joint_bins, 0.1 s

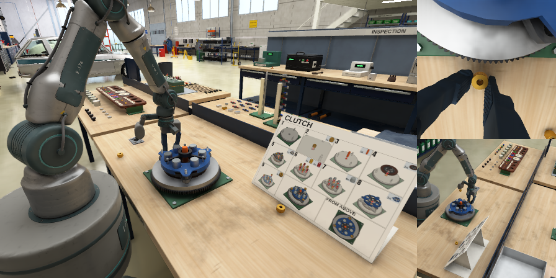R joints -40 28 124 4 31 -57, 355 281 34, -6 0 -100, -100 -5 6, 24. Torso joints 129. Base. Camera 269 -588 494, 28 86 -42, 95 -31 -1

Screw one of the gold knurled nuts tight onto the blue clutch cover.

133 126 121 127 138 127 0 128 128 128 128
